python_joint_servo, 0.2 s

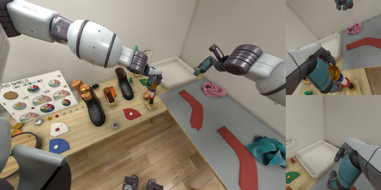R joints 86 63 -74 122 43 -66 102, 702 -211 1119, 25 43 -87, 89 -45 4, 18, tips 24 31 133, 25 85 135, 9 55 93. L joints 123 40 -125 122 48 -43 74, 618 37 1022, 2 -1 -100, -87 50 -2, 56, tips 22 -20 153, 34 -96 155, 9 -96 155. Torso joints 532. Base. Camera 148 14 1502, 61 12 -78, 20 -98 0
right.servo_j([1.502, 1.104, -1.292, 2.136, 0.743, -1.147, 1.772])
right.gripper.move(0.018)
right.move_thumb(0.024, 0.031, 0.133)
right.move_index(0.025, 0.085, 0.135)
right.move_middle(0.009, 0.055, 0.093)
left.servo_j([2.141, 0.692, -2.185, 2.126, 0.836, -0.755, 1.294])
left.gripper.move(0.056)
left.move_thumb(0.022, -0.020, 0.153)
left.move_index(0.034, -0.096, 0.155)
left.move_middle(0.009, -0.096, 0.155)
torso.move(0.532)
base.move(0.000, 0.000, 0.000)

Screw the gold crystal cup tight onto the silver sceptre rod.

right.servo_j([1.498, 1.106, -1.294, 2.132, 0.743, -1.140, 1.770])
right.gripper.move(0.019)
right.move_middle(0.009, 0.054, 0.092)
left.servo_j([2.072, 0.621, -2.100, 2.160, 0.777, -1.143, 1.740])
left.move_thumb(0.022, -0.019, 0.153)
left.move_index(0.034, -0.097, 0.155)
